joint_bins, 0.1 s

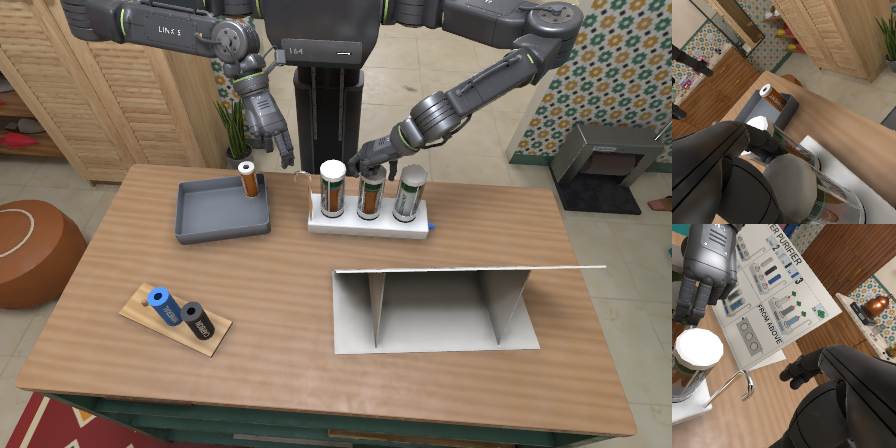R joints 104 46 -96 128 71 -63 54, 447 -61 248, 0 0 -100, 82 57 -1, 74, tips 13 -4 105, 20 82 106, 5 83 105, -8 33 56, -18 32 50. L joints 101 56 -110 113 121 -54 -56, 424 140 171, 0 2 -100, 16 99 2, 62, tips 13 -2 105, 20 -77 105, 6 -76 106, -8 -34 56, -18 -33 49. Torso joints 741. Base. Camera 1012 85 775, -59 -3 -80, -6 100 2

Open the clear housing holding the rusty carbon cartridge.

128 128 128 128 127 128 128 234 128 128 128 128 128 128 128 128 128 128 128 128 128 128 128 128 116 126 115 136 106 93 194 128 128 128 128 128 128 128 128 128 128 128 128 128 128 128 129 128 128 128
